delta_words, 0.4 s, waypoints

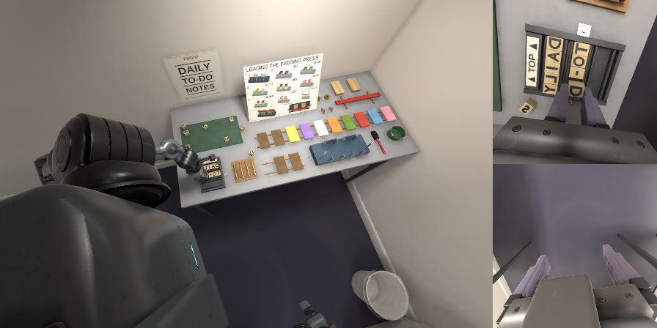R 219 784 -265, 0 100 0, 41 0 -91, 94. L -214 892 292, 10 100 2, 24 0 -97, 25. Base. Head 66 69. Camera 1755, 0 93 36, 100 0 0

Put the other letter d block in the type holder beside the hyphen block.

R right 0 L down 8 away 2 tipaway 0 close 11 B500500500
